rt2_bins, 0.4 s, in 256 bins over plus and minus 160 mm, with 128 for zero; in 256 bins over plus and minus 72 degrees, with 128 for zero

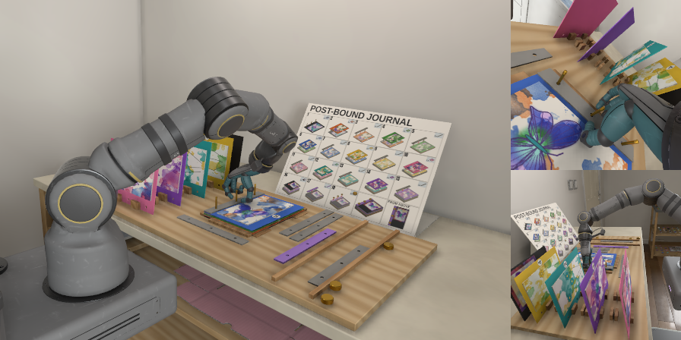R 514 65 860, -8 0 -100, -4 100 0, 16, tips 14 19 91, 14 60 91, 5 35 60. Base. Camera -279 -631 1254, 75 60 -28, 64 -77 5

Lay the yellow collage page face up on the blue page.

0 128 127 141 128 128 128 202 128 128 127 128 128 128 128 129 129 128 128 128
